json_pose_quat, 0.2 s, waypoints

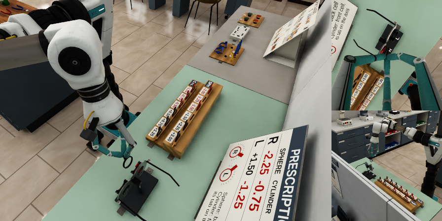R 525 -393 1074, 21 -6 -98, -98 0 -21, 1, tips 0 -9 199, 5 3 199, -4 3 199. Base. Camera 732 -533 1542, -31 55 -78, 85 52 3
{"arm": {"position": [0.525, -0.393, 1.074], "rotation": [0.052, -0.700, 0.706, -0.095], "gripper": 0.001, "thumb": [0.000, -0.009, 0.199], "index": [0.005, 0.003, 0.199], "middle": [-0.004, 0.003, 0.199]}, "base": [0.000, 0.000, 0.000]}

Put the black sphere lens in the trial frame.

{"arm": {"position": [0.521, -0.439, 1.051], "rotation": [0.013, -0.704, 0.710, -0.021], "gripper": 0.000, "thumb": [0.000, 0.001, 0.196], "index": [-0.006, -0.004, 0.194], "middle": [0.008, -0.004, 0.193]}}
